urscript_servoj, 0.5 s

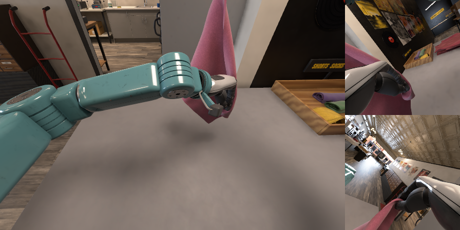R joints 124 39 -74 70 132 -59 -29, 584 -104 1287, 22 53 -82, 32 75 57, 0, tips 17 40 126, 22 51 126, 7 49 126. L joints 95 10 -76 101 51 -54 52, 501 -163 1028, 12 -40 -91, -63 68 -38, 0, tips 11 -48 123, 21 -44 123, 1 -53 126. Torso joints 226. Base. Head 0 43. Camera 185 0 1285, 73 0 -68, 0 -100 0
servoj([2.1674, 0.6729, -1.2959, 1.2303, 2.3110, -1.0333, -0.5068]) # right
rq_move(255) # right
set_thumb([0.017, 0.040, 0.126]) # right
set_index([0.022, 0.051, 0.126]) # right
set_middle([0.007, 0.049, 0.126]) # right
servoj([1.6650, 0.1746, -1.3275, 1.7575, 0.8855, -0.9374, 0.8992]) # left
rq_move(255) # left
set_thumb([0.011, -0.048, 0.123]) # left
set_index([0.021, -0.044, 0.123]) # left
set_middle([0.001, -0.053, 0.126]) # left
set_torso([0.226])
set_base([0.000, 0.000, 0.0000])
set_head([0.0002, 0.7489])

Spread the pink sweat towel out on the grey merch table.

servoj([2.1678, 0.6718, -1.2951, 1.2281, 2.3123, -1.0345, -0.5074]) # right
set_thumb([0.019, 0.076, 0.107]) # right
set_index([0.019, 0.027, 0.113]) # right
set_middle([0.005, 0.037, 0.118]) # right
servoj([1.6632, 0.1421, -1.3342, 1.6938, 0.8806, -0.9357, 0.8936]) # left
set_thumb([0.018, -0.076, 0.108]) # left
set_index([0.018, -0.028, 0.114]) # left
set_middle([0.005, -0.039, 0.119]) # left
set_base([0.000, 0.000, 0.0001])
